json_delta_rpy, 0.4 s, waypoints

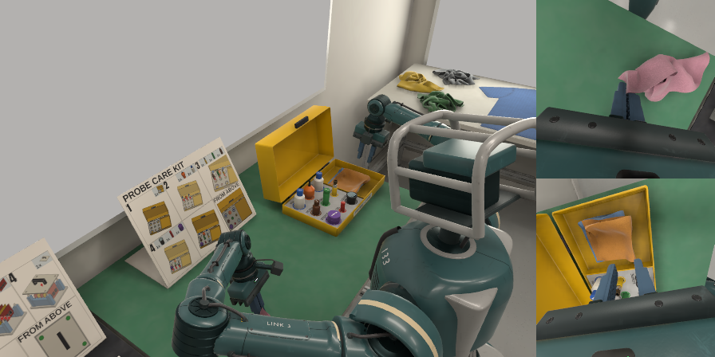R 445 -572 956, 11 0 -99, -99 -2 -11, 28. L 370 152 880, -34 -2 -94, -17 99 4, 2. Base. Camera -57 705 1753, 49 -67 -56, -81 -59 0

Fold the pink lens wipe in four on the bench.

{"right": {"position": {"x": 0.1, "y": 0.1, "z": 0.5}}, "left": {"position": {"x": 10.8, "y": -19.1, "z": 52.7}, "rotation": {"roll": 1.8, "pitch": -4.9, "yaw": 10.5}, "grip": 0.00}, "base": {"forward": -0.1, "left": -0.1, "turn_left": 0.0}}
